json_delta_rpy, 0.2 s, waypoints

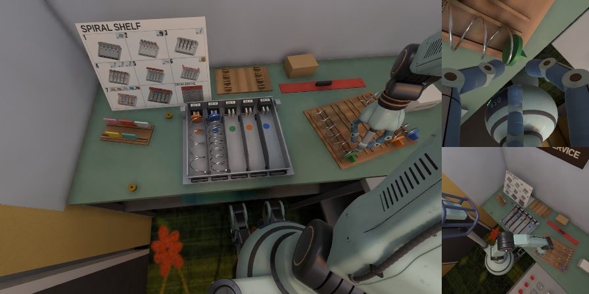R 246 -267 100, -31 -5 -95, -92 -23 31, 27, tips 0 -22 147, 19 11 147, -19 11 147. Base. Camera 40 204 602, 42 -4 -90, -9 -100 0

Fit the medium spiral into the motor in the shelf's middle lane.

{"arm": {"position": {"x": 0.2, "y": -0.8, "z": -1.8}, "rotation": {"roll": -0.5, "pitch": -0.1, "yaw": 0.1}, "thumb": {"thumb_x": 0.0, "thumb_y": -0.3, "thumb_z": 0.0}, "index": {"index_x": 0.1, "index_y": 0.0, "index_z": 0.0}, "middle": {"middle_x": -0.1, "middle_y": 0.0, "middle_z": 0.0}}}
